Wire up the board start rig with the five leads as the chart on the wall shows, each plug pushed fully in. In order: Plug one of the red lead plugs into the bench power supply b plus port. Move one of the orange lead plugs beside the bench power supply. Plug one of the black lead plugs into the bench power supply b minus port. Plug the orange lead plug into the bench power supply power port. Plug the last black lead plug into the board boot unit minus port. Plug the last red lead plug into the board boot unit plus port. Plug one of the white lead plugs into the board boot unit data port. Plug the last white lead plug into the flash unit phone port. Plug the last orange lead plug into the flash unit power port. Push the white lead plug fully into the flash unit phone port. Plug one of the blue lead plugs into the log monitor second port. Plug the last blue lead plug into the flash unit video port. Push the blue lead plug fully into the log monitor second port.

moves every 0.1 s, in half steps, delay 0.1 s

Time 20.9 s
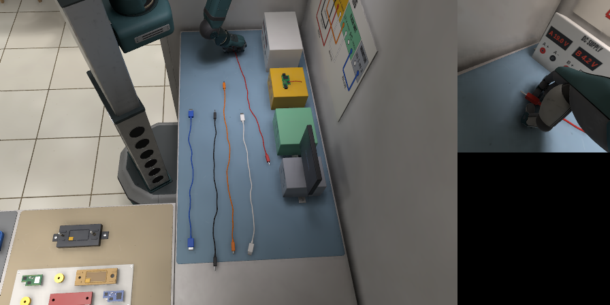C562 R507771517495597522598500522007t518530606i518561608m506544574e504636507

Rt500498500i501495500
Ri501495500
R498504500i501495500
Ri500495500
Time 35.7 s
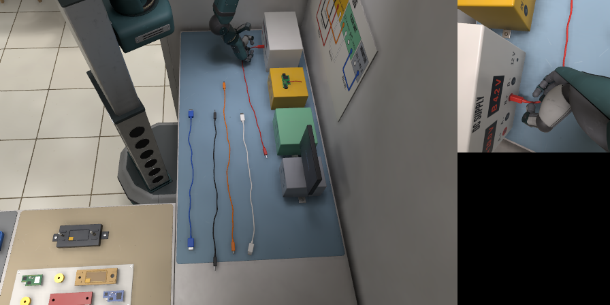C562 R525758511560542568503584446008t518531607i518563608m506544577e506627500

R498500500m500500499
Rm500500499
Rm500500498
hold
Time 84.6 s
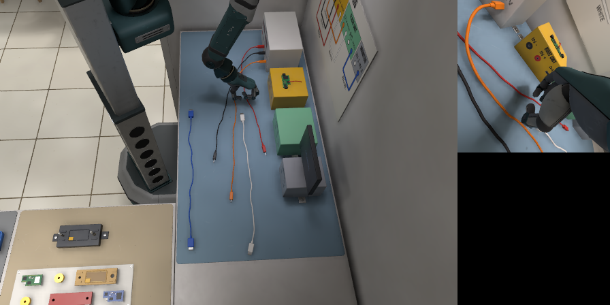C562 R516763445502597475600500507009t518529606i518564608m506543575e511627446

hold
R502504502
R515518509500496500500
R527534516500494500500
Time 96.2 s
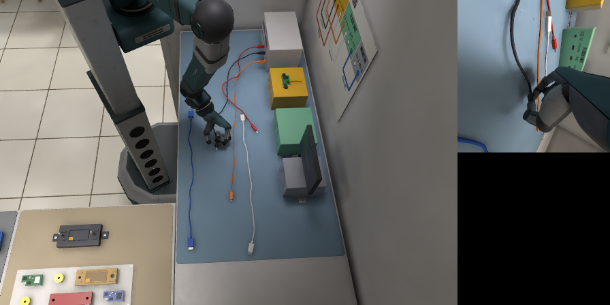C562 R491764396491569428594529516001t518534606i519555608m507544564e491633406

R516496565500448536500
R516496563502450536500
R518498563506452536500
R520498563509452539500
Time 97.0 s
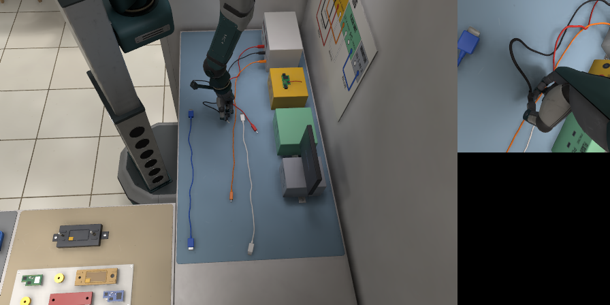C562 R500763424507574433530563572001t518534606i519555608m507545563e504618432

R544502587508450535500
R550504590506452532500
R556502586504454524500
R561504578501454514500
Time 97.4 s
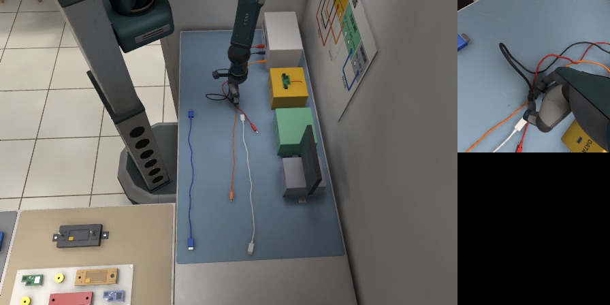C562 R509763443511580441485560578001t518534606i519555608m507545563e510616452

R560512566502458506500
R556520554502464502500
R548524537502472500500
R532522524500482500500
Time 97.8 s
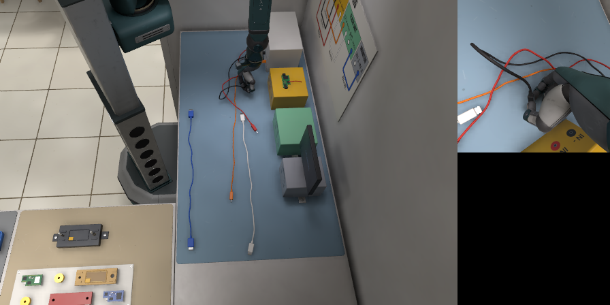C562 R522766458523582447457557570001t518534606i519555608m507545563e512620467

R517512513500492500500
R512508505500498498500
R508508503
R508508503
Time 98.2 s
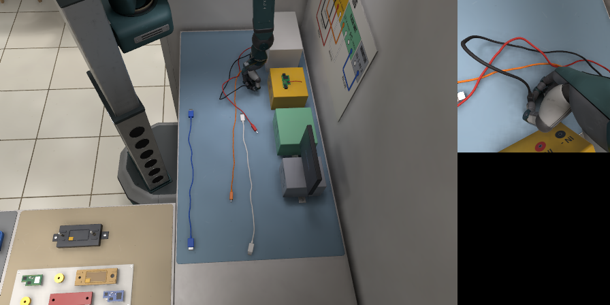C562 R526768461527582450450556566001t518533607i520554608m507545563e513622470

hold
hold
hold
Rt500507497i500493496
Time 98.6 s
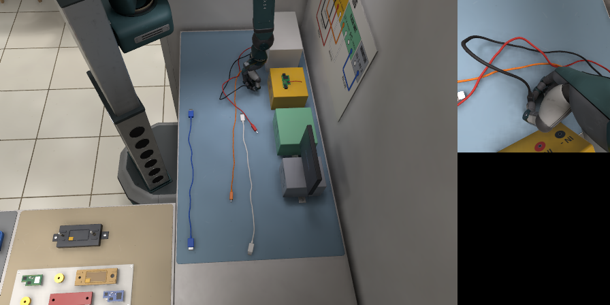C562 R526768462527582450450556566001t519533607i520554608m507545563e513622470

Rt500502499i500498499
Rt500499500i500501500
Rt500497500i500504500
Rt500495500i500506500
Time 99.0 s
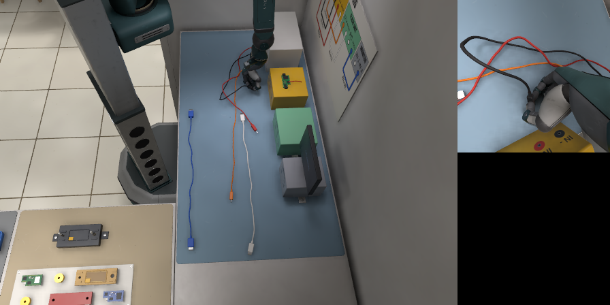C562 R527768462527582450450556566002t519532607i520554608m507545563e513622470

Rt499493500i499514500m500499505
Rt498493500i498516501m500498507
Rt498497499i497518503m500499508
R502504504500506496500t500503499i497519505m500500506
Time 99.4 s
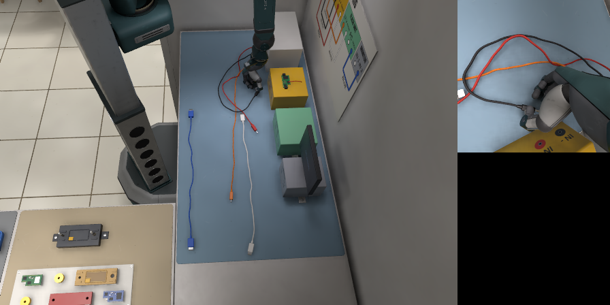C562 R527768461527582450450557566011t517524607i520557603m507543568e513623470

R498486506499524490500i496519505m500501504
R496468504499548484500i495519506
R492472499502568478500i495512503m500500502
R490482495504578474500i500496501
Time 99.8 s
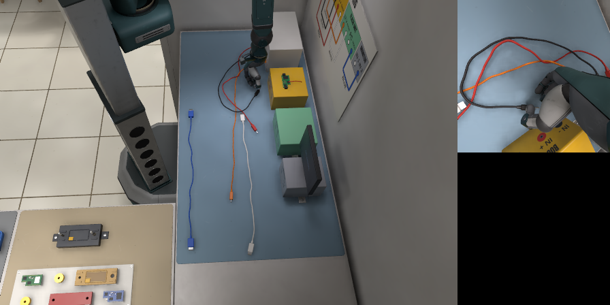C562 R527763462521580444472560575017t518528606i516576609m507544573e512618470

R490492493508580474500i502489499
R490496493510580477500
R490496493514578477500i501494499
R490496495516578477500
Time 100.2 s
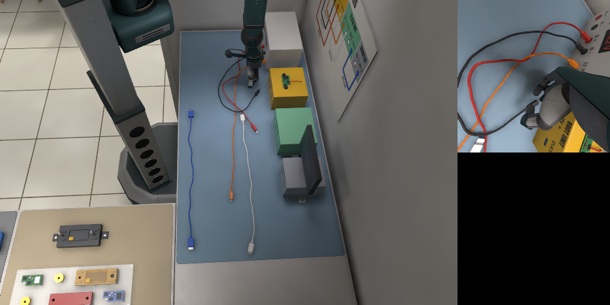C562 R523762460500581442530555578013t518528606i517567608m507543574e510615468

R490498495520578477500
R490498495522576475500
R490500495524574476500
R488500495528574476500
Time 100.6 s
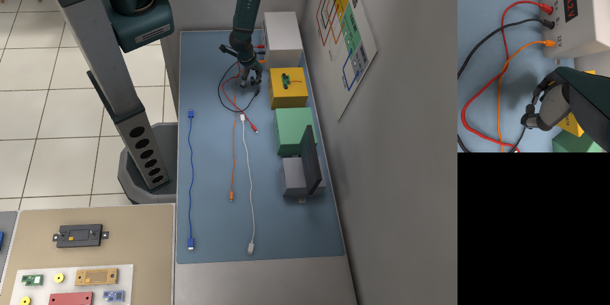C562 R521761460486590460578535552012t518528606i518566608m507543575e510614464

R488502495530574474500
R488502495534572474500
R488502495536570474500
R488504495538568473500
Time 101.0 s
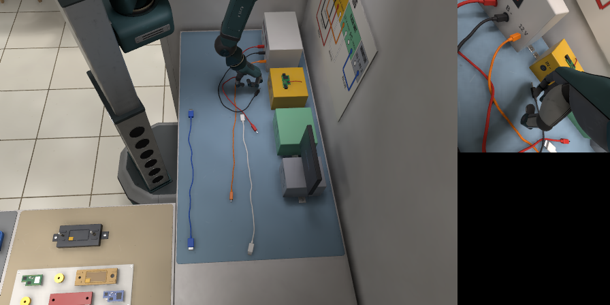C562 R519762460490599490599511506012t518528606i518566608m507543575e511619459

R486506495540568471500
R486506497544566471500
R488506497546562471500
R488506497548560469500
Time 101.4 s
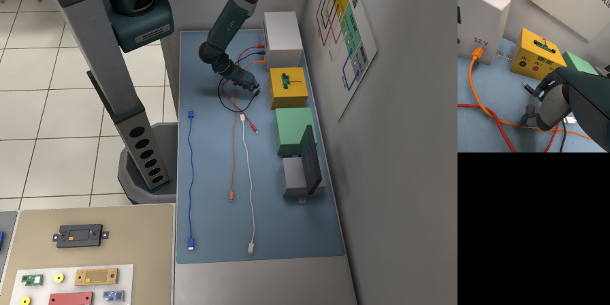C562 R517763461514597521590496458012t518528606i518566608m507543575e513630455

R488506497550558467500
R488506497550550469500
R492504497531530480500
hold
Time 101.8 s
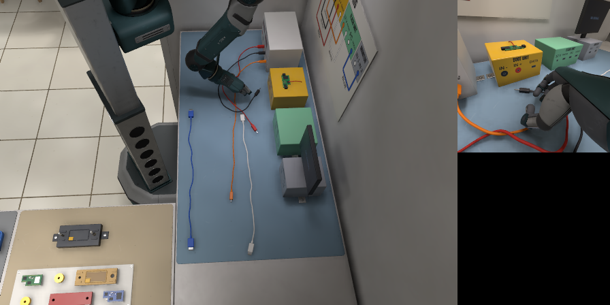C562 R515763461546578541566500425012t518528606i518566608m507543575e514646452

R500500498502502498500
hold
hold
R529508488487490511500t500502500i500497500
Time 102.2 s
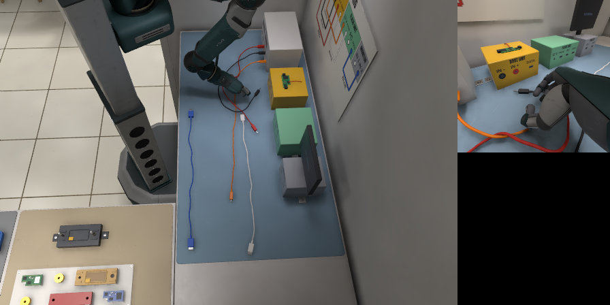C562 R516763461549577542565500424012t518528606i518566608m507543575e514648452

R556516476476482522500
R558520476476480524500t500503500
R546522479483482519500t500500499i501498499m500500499
R527524488489490511500t500502499i501496498m500500497
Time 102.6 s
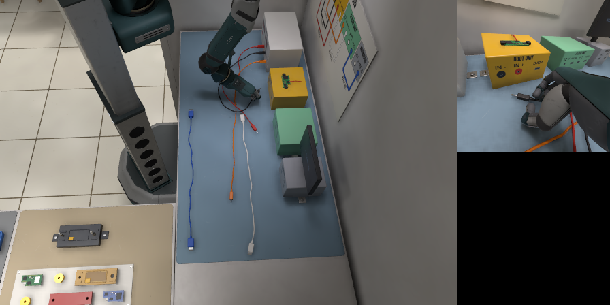C562 R525767456533588535573500432008t518530606i518563608m507543574e514640450

R508524495t500499500i500499500m499500500
R500516498t500502499i500498499m500500499
Rt500500501i499502501m500500502
R500502498
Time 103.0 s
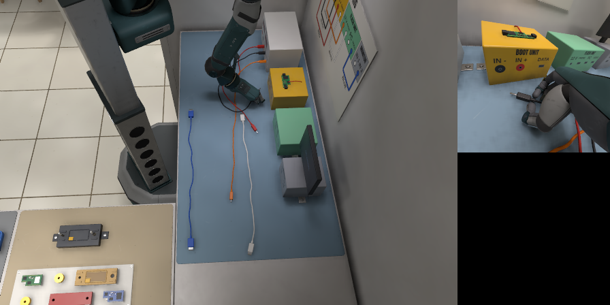C562 R527771455529590533575500434005t518532605i518561607m506543573e514641450

Ri499503501
Rt499505501i500496501
hold
Rt499505500
Ri501495500
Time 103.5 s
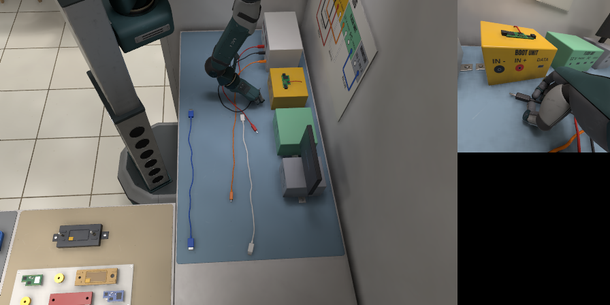C562 R527771455529590533575500434002t518534607i518559608m506543574e514641449

Ri501495500
R500504502i501495500
Rt500498499i500499499
Rt500506497i501493496m500500498
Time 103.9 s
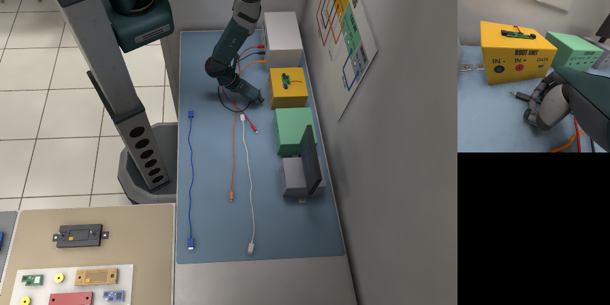C562 R527771455529590533575500434000t518536607i519555608m506543575e514641449

Rt501512493i502488492m500500497
Rt501516491i503485490m500500497
Ri503486491m500500497
Rt501515491m500500497
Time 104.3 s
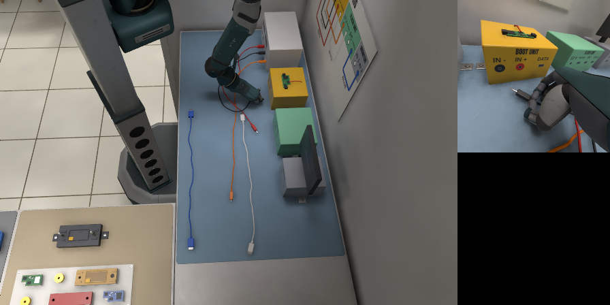C562 R527771455529590533575500434000t518537605i520552606m507543571e514641449

Rm500500497
Rt502516491m500500497
Ri503486491m500500497
R502500500502502500500
R500492504510508505500m500500497
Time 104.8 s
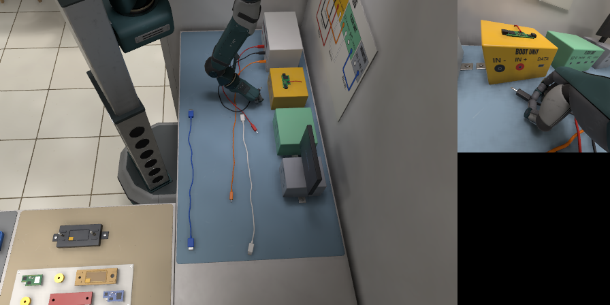C562 R527771455529590533575500434000t518537605i519552607m507544567e514641449

R499482510517514509500
R497478516521518511500t501513493i502489493m500500497
R495480516523522514500t501509496i502492496m500501498
R495482516523524516500t500508497i501493497
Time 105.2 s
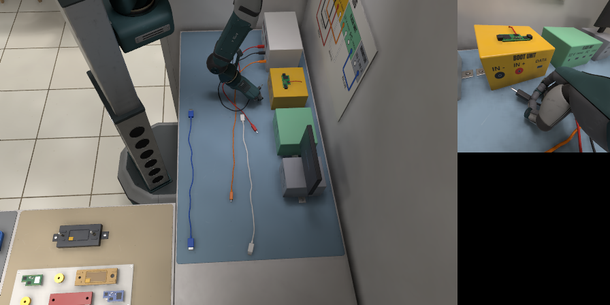C562 R527768457527587540568512428000t518537606i519552607m507544564e514635451

R495484516523524516500m500501499
R495486518521524515500t501508496
R493488518521524515500
R495488516519526517500
